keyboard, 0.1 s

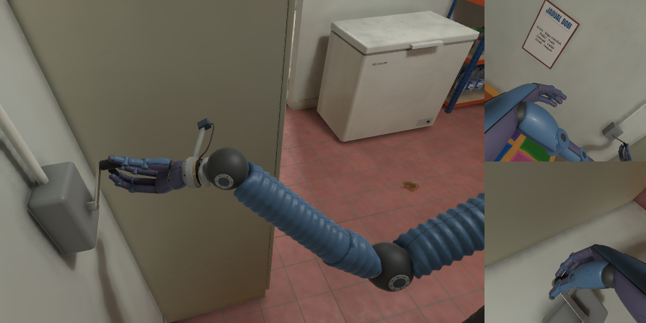R -270 430 468, -92 -37 -9, -38 88 29, 22, tips 14 22 145, 24 57 141, 6 61 142, -10 57 138. L 329 224 -63, -74 19 65, 66 -3 75, 116, tips 15 27 139, 23 -111 142, 6 -111 142, -11 -111 137. Camera 1662, -1 68 74, 100 2 0

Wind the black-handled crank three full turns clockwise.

R> f3 k2 x15
